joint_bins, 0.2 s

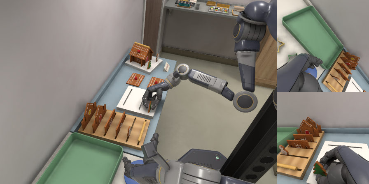R joints -89 38 115 107 19 -66 -16, 465 -48 42, 16 69 -71, 98 -21 2, 15, tips 15 32 124, 24 61 125, 6 62 126, -10 41 63, -21 39 58. L joints 85 72 -78 91 105 -68 69, 490 315 225, 13 -92 -37, -66 -36 66, 96, tips 15 12 123, 21 -106 124, 4 -106 125, -13 -107 122, -28 -104 102. Torso joints 575. Base. Camera 492 633 722, 4 -75 -66, -99 -10 5

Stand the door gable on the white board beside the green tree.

128 128 128 128 128 128 128 40 128 128 128 128 128 128 128 128 128 128 128 129 127 128 129 128 128 128 128 128 128 128 255 128 128 128 128 128 128 128 128 128 128 128 128 128 128 128 128 128 128 128
